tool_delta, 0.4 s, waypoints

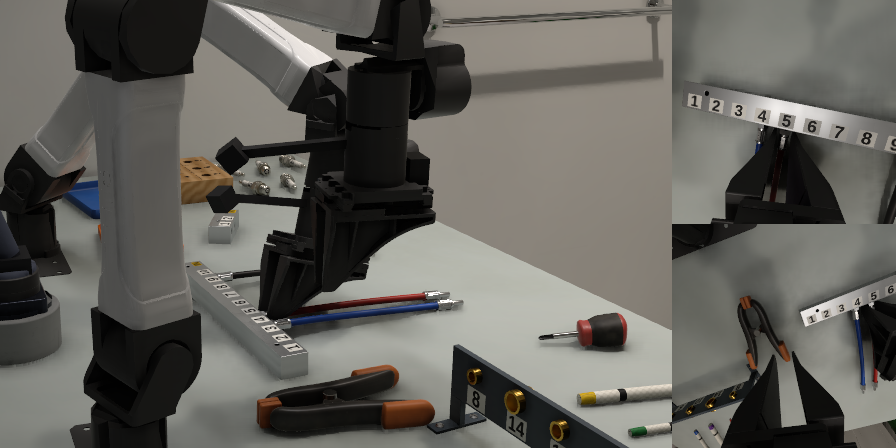R -3 359 983, -2 100 -1, -30 0 95, 21. L -65 460 1137, -17 94 -28, -45 18 87, 19. Camera 1278, 1 30 95, 100 -2 0

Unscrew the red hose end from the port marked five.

R500500500500500500501 L496502498561498516500
